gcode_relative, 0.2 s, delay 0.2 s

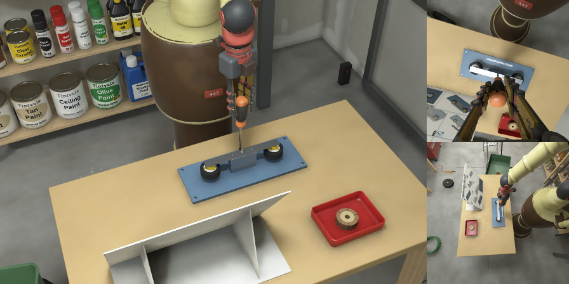R 450 6 230, 1 0 -100, -40 92 0, 31. Base. Camera 1492 -328 1166, -70 17 -70, 28 96 -4

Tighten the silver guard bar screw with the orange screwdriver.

G91 G1 X-0.3 Y0.1 Z8.6 A-0.2 B0.1 C19.8 S25.6
